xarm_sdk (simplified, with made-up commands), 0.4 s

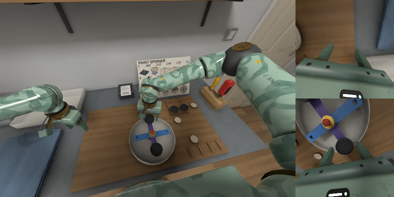R 412 -83 133, -2 1 -100, 34 94 0, 71. L 408 264 167, 0 0 -100, 35 94 0, 70. Base. Head -12 47. Camera 128 -16 603, 67 -14 -73, -20 -98 0
right.set_servo_cartesian([412.4, -83.1, 132.8, -180.0, -1.0, 160.2])
right.set_gripper_position(546)
left.set_servo_cartesian([407.7, 263.8, 167.4, -179.8, 0.3, 159.7])
left.set_gripper_position(539)
base.move(0.0, 0.0, 0.0)
head.move(-11.7, 47.1)

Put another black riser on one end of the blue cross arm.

right.set_servo_cartesian([427.3, -134.4, 149.2, -180.0, -1.0, 156.4])
left.set_servo_cartesian([407.6, 263.7, 167.6, -179.9, 0.3, 159.7])
base.move(-0.1, 0.0, 0.0)
